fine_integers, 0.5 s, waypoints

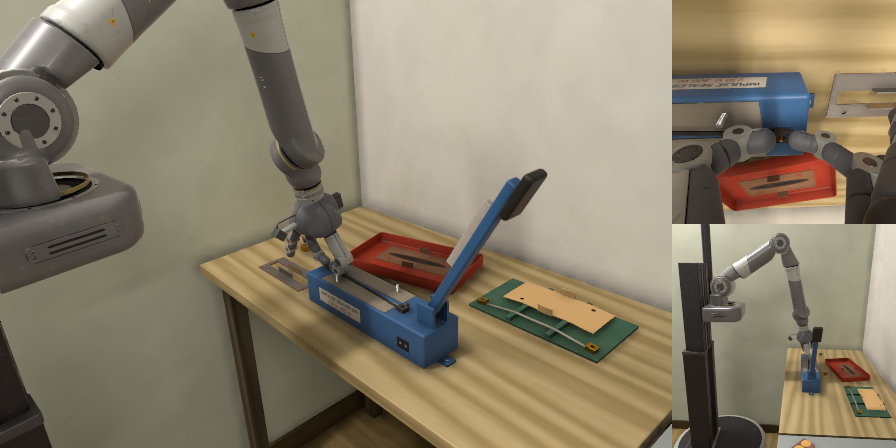R 559 -4 75, 21 1 -98, 15 99 4, 12, tips 0 -21 156, 30 116 164, 0 15 160, -30 119 162. Base. Camera -112 -789 593, 61 69 -38, 72 -68 -8
55864,-419,7502,2215,29206,423,1240,0,-2073,15638,3034,11639,16361,0,1497,15990,-3034,11864,16240,0,0,0

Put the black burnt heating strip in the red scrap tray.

55864,-419,8902,2123,29218,-305,0,0,-1682,15605,3034,11599,16377,0,1153,15831,-3034,11992,16145,5,0,-6
